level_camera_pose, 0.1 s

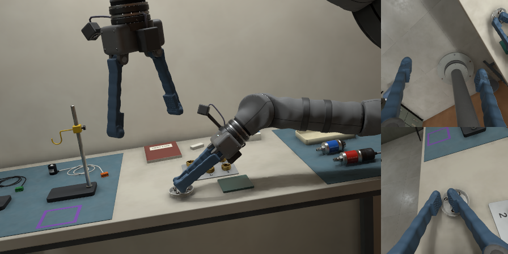R -73 396 934, -81 56 -16, -10 14 99, 13. L -98 176 712, 0 100 0, 67 0 75, 124. Camera 1228, -4 27 96, 99 13 0
R482599483419556484490514599013 L475544428500600500567500575124

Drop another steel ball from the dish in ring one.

R482597484419557486490510599013
